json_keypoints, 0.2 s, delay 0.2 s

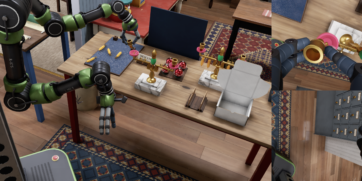R 344 -412 287, -17 -61 -77, -51 -62 60, 126, tips 0 -75 146, 12 74 147, -12 74 147. L 695 168 280, 8 5 -100, 82 -57 4, 22, tips 0 20 145, 12 -19 146, -12 -20 146. Base. Camera 53 -1187 1221, 35 67 -66, 91 -42 5
{"right": {"points": [364.0, -339.0, 379.5, 380.8, -367.1, 242.9, 306.6, -457.5, 330.5], "thumb": [0.0, -74.9, 145.6], "index": [11.5, 73.7, 146.7], "middle": [-11.5, 73.7, 146.7]}, "left": {"points": [685.4, 162.0, 399.2, 712.6, 155.9, 280.6, 677.8, 180.1, 278.9], "thumb": [0.0, 19.9, 145.2], "index": [11.5, -19.2, 146.4], "middle": [-11.5, -20.1, 146.4]}, "base": [0.0, 0.0, 0.000]}

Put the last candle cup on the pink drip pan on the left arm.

{"right": {"points": [364.1, -339.5, 379.3, 380.8, -367.6, 242.7, 306.6, -458.0, 330.3], "thumb": [0.0, -74.8, 145.6], "index": [11.5, 73.6, 146.8], "middle": [-11.5, 73.6, 146.8]}, "left": {"points": [738.4, 123.4, 390.9, 720.5, 129.1, 271.6, 696.2, 139.8, 278.9], "thumb": [0.0, 8.2, 141.3], "index": [11.5, -11.4, 144.2], "middle": [-11.5, -10.2, 143.4]}}
